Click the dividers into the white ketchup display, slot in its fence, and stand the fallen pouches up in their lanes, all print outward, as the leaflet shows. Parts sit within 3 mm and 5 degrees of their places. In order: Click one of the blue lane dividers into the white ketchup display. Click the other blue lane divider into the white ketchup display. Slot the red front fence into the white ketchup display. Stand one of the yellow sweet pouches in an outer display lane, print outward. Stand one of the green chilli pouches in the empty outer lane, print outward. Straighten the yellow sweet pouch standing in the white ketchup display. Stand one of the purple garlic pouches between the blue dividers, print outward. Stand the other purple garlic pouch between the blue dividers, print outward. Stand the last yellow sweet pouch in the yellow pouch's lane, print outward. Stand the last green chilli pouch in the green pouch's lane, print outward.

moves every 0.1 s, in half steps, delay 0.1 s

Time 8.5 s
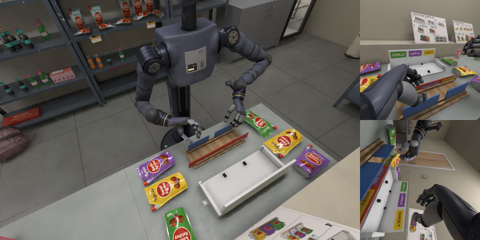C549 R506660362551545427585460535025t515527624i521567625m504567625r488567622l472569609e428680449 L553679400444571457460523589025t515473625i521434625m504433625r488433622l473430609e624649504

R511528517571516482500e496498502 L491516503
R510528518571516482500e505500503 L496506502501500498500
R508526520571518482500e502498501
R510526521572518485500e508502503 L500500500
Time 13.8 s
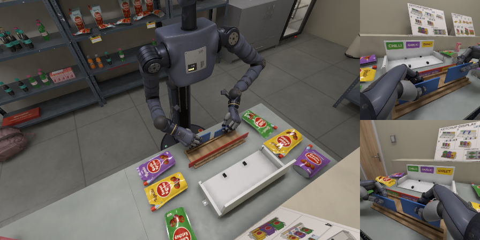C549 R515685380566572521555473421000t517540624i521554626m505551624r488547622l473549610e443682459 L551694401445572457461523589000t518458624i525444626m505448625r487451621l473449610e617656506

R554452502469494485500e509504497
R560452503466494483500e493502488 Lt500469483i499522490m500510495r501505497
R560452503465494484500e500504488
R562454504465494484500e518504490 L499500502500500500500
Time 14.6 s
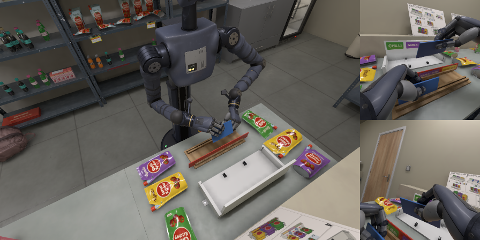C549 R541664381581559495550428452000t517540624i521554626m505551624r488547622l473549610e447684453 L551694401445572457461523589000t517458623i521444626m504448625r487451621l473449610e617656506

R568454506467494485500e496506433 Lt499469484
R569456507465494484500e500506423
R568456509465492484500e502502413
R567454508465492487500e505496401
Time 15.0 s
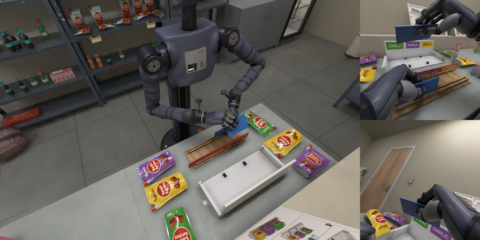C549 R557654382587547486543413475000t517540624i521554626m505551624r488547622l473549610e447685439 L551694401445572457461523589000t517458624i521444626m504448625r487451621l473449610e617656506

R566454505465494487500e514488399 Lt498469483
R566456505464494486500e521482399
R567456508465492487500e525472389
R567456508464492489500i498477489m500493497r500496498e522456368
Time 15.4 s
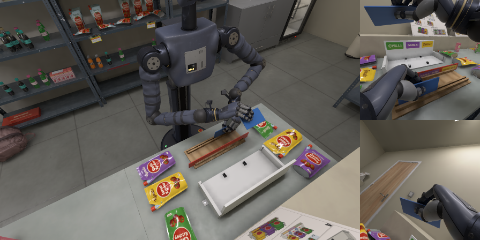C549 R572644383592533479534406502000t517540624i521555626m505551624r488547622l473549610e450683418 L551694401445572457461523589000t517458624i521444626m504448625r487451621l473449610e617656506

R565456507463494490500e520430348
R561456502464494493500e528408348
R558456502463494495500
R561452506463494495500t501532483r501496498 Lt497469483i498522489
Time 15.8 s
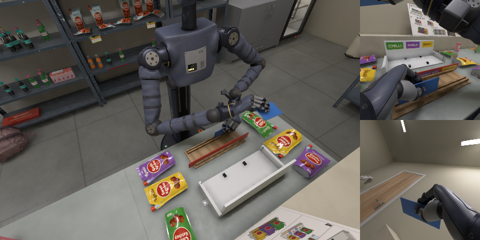C549 R586634384595521477527408529000t516541624i520555626m505551625r487547621l473549610e456670388 L551694401445572457461523589000t517458624i521444626m504448625r487451621l473449610e617656506

R561450509462496496500
R562450512462498499500
R559454512462498504500
R557460516462500506500
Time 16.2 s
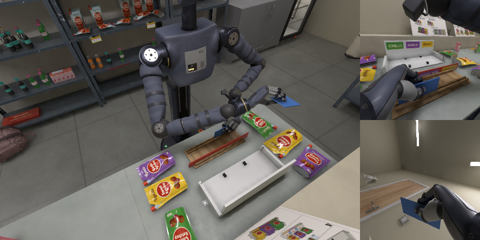C549 R599623386596512474525420554000t516541624i520555626m505551625r487547621l473549610e469654373 L551694401445572457461523589000t517458624i523444626m504448625r487451621l473449610e617656506

R553468518463502509500
R548478522465502513500
R542486520464502515500
R537494520466502516500e542470499
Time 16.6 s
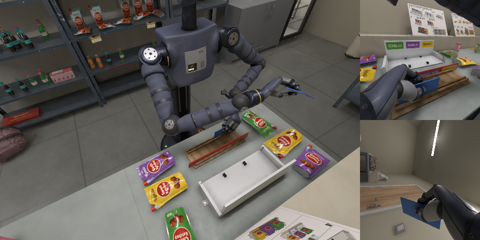C549 R611617390595512470531440573000t516541624i520555626m505551625r487547621l473549610e481647372 L551694401445572457461523589000t517458624i523444626m504448625r487451621l473449610e617656506

R533500515466502516500e535464494 Lt496469483i496522489
R527508513466502519500e529468495
R522514514466500519500e525470495
R518518512466500519500e523466494
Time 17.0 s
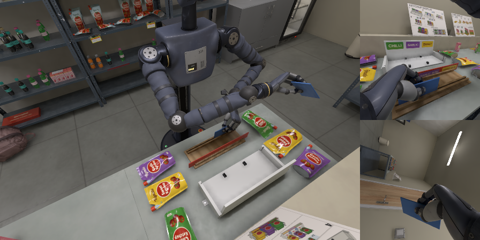C549 R618619393592516465539469587000t516541624i520555626m505551625r487547621l473549610e491639371 L551694401445572457461523589000t517458624i523445626m504448625r487451621l473449610e617656506

R517520511467500517500e522462493
R514522507467500517500t501532483i499476488
R511526505466500519500
R510528507466498519500
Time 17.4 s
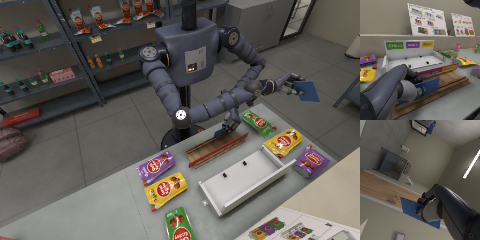C549 R621623395590517461541493591000t516541624i521555626m505551625r487547621l473549610e494633370 L551694401445572457461523589000t517458624i523445626m504448625r487451621l473449610e617656506

R507530507468498520500 Lt495469483i497523488
R504530505468498520500
R502532504468496520500e515456495
R502532501468494520500e517452497
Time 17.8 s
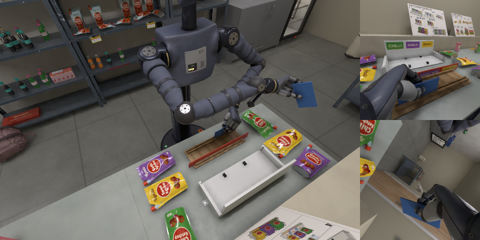C549 R623630396588520457539522590000t516541624i521555626m505551625r487547621l473549610e498625369 L551694401445572457461523589000t516458624i520445625m504448625r487451621l473449610e617656506

R500534500469494522500e520444499
R497536501469494522500e521444501
R496534499470494521500
R493534500470492521500
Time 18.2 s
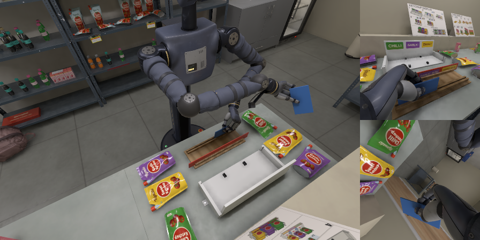C549 R623638396587523456529548583000t516541624i521555626m505551625r487547621l473549610e501614369 L551694401445572457461523589000t516458624i520445625m504448625r487451621l473449610e617656506

R492536497470490524500t500532483
R492534495470490524500
R490534493471490522500e517492511 Lt495469483
R487536491473490523500e517502511
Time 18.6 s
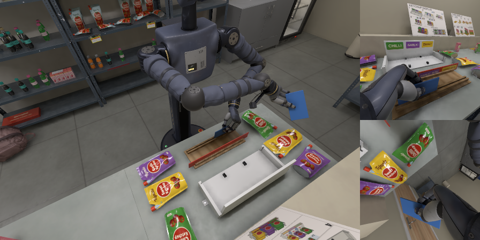C549 R621646395586527456514570570000t516541624i521555626m505551625r487547621l473549610e505607371 L551694401445572457461523589000t516458624i520445625m504448625r487451621l473449610e617656506

R485534490472490525500e512506510
R483532486472490525500e512508510
R481534485473490523500e511514509
R479536484473490523500e512518510
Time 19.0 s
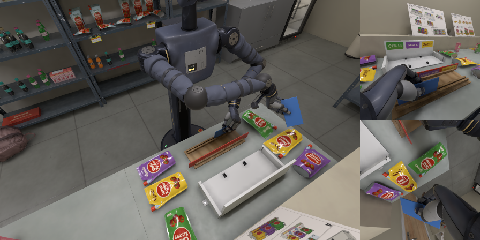C549 R618654392584533457495584555000t516541624i521555626m505551625r487547621l473549610e508609373 L551694401445572457461523589000t516458624i520445625m504448625r487451621l473449610e617656506

R479532481472490525500e508520510
R477532477474490526500e506520509
R476532475474490526500e505518508
R474532474474488526500e509516508 Lt494470483
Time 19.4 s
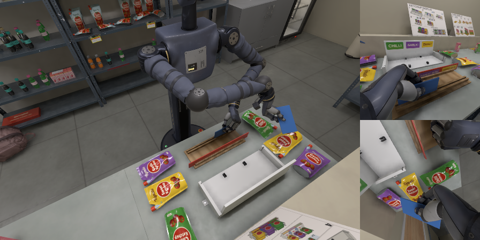C549 R613661387581539456476590535000t516541624i521555626m505551625r487547621l473549610e509613375 L551694401445572457461523589000t516458624i520445625m504448625r487451621l473449610e617656506

R473530472475488527500e504508505
R470526466475490527500e501510503
R467522462477490528500e496520502
R466522464477488528500t499531484i498475488e494522501
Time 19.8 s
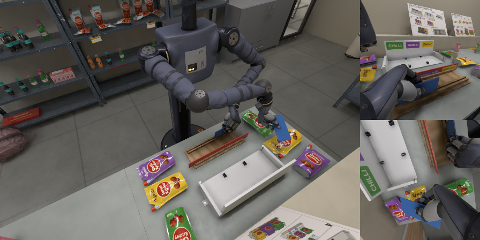C549 R606668381576546455455588515000t516541624i521555626m505551625r487547621l473549610e510616376 L551694401445572457461523589000t515459624i520445625m504448625r487451621l473449610e617656506

R463522461477488528500e497518501
R458520458479488529500e492510495
R454518458479488529500e487508491
R452518457479488529500e488512492
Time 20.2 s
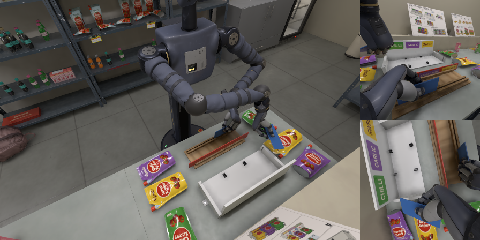C549 R598673372570554454437577495000t516540624i521554626m505551625r487547622l473549610e508620375 L551694401445572457461523589000t515459624i520445625m504448625r487451621l473449610e617656506

R450518455479488529500e484518492
R450518455480488530500e484518492
R461512465485492523500e486510493
R480506482
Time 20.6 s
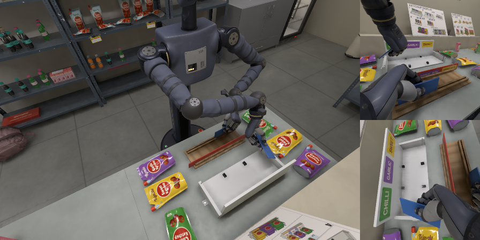C549 R587677362562562451423560478000t516540624i521554626m505551625r487547622l473549610e504623373 L551694401445572457461523589000t515459624i520445625m504448625r487451621l473449610e617656506

hold
hold
hold
R477504480491496513500
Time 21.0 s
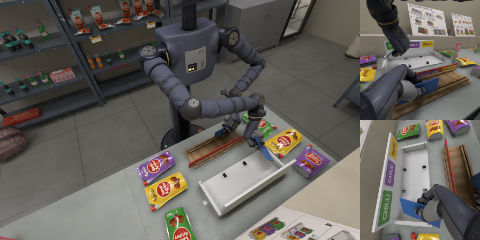C549 R586677361561562450422558477000t516540624i521554626m505551625r487547622l473549610e503623373 L551694401445572457461523589000t515459624i520445625m504448625r487451621l473449610e617656506

R452510459484490528500e480500487
R443514448482488531500
R445514449482488531500
R446512451482488531500
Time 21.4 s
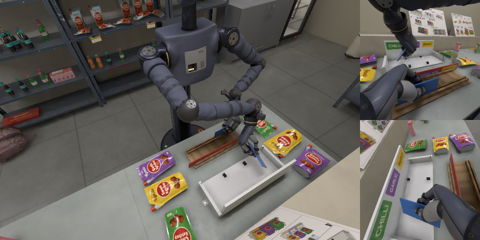C549 R576680352552567447415539466000t516540624i521554626m505551625r487547622l473549610e500623370 L551694401445572457461523589000t515459624i520445625m504448625r487451621l473449610e617656506

R445512452482488531500
R445512449482488531500
R446512451484490532500
R448514452484490532500
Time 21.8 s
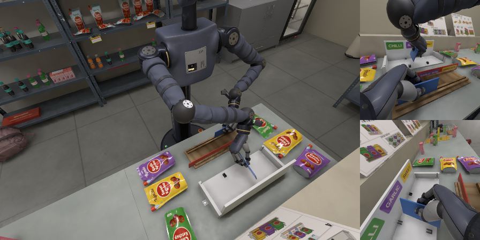C549 R564683341541570442412513454000t516540624i521554626m505551625r487547622l473549610e496620367 L551694401445572457461523589000t515459624i520445625m504448625r487451621l473449610e617656506

R450516453484488532500
R451514454484490532500 Lt493470484r501504498
R457512460484490528500
R469510470490492520500
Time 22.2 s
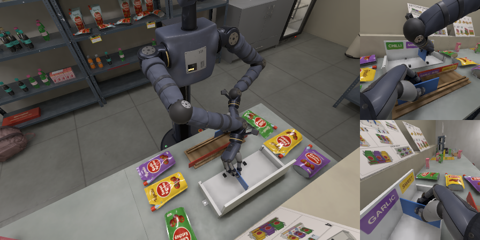C549 R553686331529571436416486447000t516540624i521554626m505551625r487547622l473549610e493619365 L551694401445572457461523589000t515459624i520445625m504448625r487451621l473449610e617656506

R480506482494496513500
R489502491
R497502498499500502500
hold
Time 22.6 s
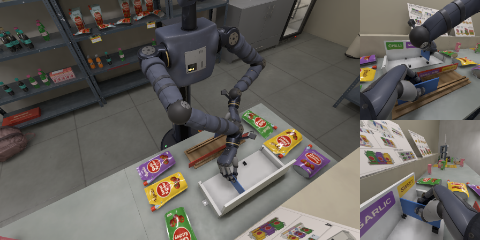C549 R549687327525570434420477445000t516540624i521554626m505551625r487547622l473549610e492619364 L551694401445572457461523589000t515459624i520445625m504448625r487451621l473449610e617656506

R500500500
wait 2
R504504501496500499500
R509506501493498500500i498476487m499494497
R507506500494498501500
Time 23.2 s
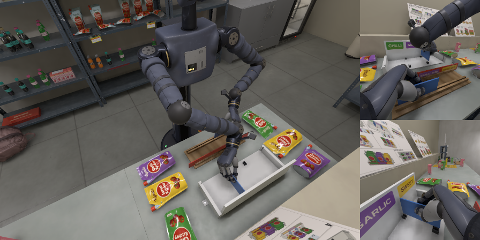C549 R549688327525570433420477445000t516540624i521554626m505551625r487547622l473549610e492619365 L551694401445572457461523589000t515459624i520445625m504448625r487451621l473449610e617656506

R503504495
R502506497i498475487m501495498
R501506498
R501506498
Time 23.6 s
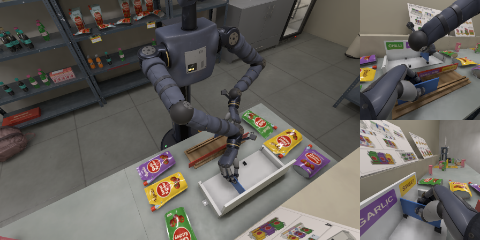C549 R550689326526568431420475445000t515540624i521554626m503551625r487547622l473549610e494621366 L551694401445572457461523589000t515459624i520445625m504448625r487451621l473449610e617656506

R499506497
R498506499
R498506499
hold
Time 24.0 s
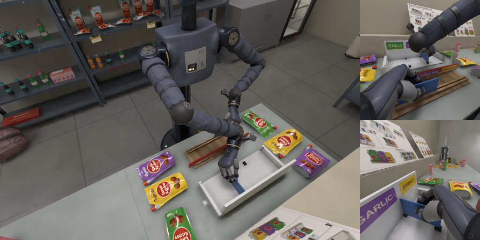C549 R550690326526568431420475445000t515540624i521554626m504551625r487547622l473549610e494622366 L551694401445572457461523589000t515459624i520445625m504448625r487451621l473449610e617656506

R501502498
hold
hold
R500508500503500502500
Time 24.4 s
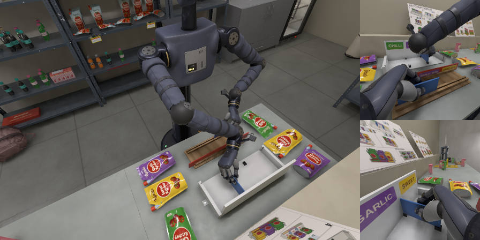C549 R550691326526568431420475445000t515540624i521554626m504551625r487547622l473549610e494622366 L551694401445572457461523589000t515459624i520445625m504448625r487451621l473449610e617656506

R500518500
R500520500502500501500
R500518500
R500522500
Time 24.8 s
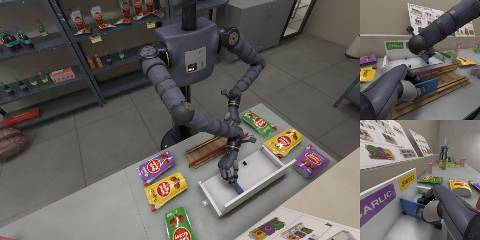C549 R550693326525569432420475445000t516540624i521554626m504551625r487547622l473549610e494623367 L551694401445572457461523589000t515459624i520445625m504448625r487451621l473449610e617656506

R500524500
R500524500 L501500496500500500500
Rt504533482i498479490m501491495
R500516500
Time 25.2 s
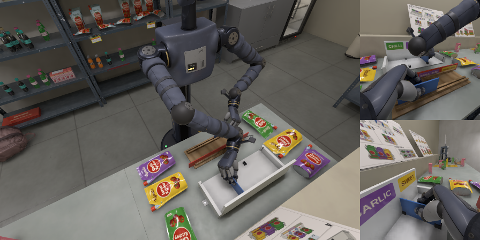C549 R550694326525568431420474446000t516541624i521554626m504551625r487547621l473549610e495624367 L550693402445572457461524589000t515459624i520445625m504448625r487451621l473449610e617656506

R500510500
R501508498
hold
hold
R500502500
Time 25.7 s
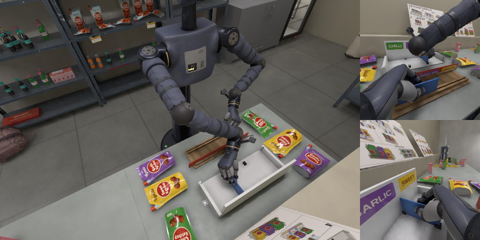C549 R550694326525569432420475445000t517541624i521555626m505551625r487548622l473549610e495624367 L550694401445572457461523589000t515459624i520445625m504448625r487451621l473449610e617656506

R500494500
R501492498
R500490500 Lt494470484i499523488m501508496r501503499
R500490500
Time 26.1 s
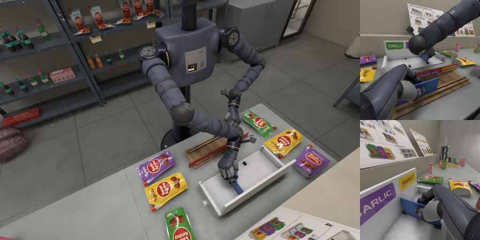C549 R550693326525570433421475445000t517541624i521555626m505551625r487548622l473549610e494623367 L551694401445572457461523589000t515459624i520445625m504448625r487451621l473449610e617656506

hold
R500490500
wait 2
R500490500500500500500t502518493i499489496m500496498r501498499
Rt501500500i501500500m500499500r500499500
Rt500499500i500501500m500502500r500502500l500502500
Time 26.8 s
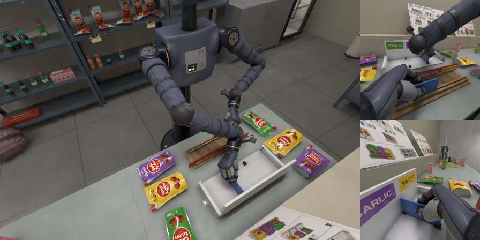C549 R550693326525570433421475445000t516540624i521555626m504551625r487548622l473549610e494623367 L551694401445572457461523589000t515459624i522445625m504448625r488451621l473449610e617656506

Rt501498500i500503500m500503500r500503500l500503500
Rt501498499i500504499m500504499r500503499l500505500
Rt500493500i500508500m500509500r500513501l500510500
Rt499485500i500514499m500512499r500524501l500521500
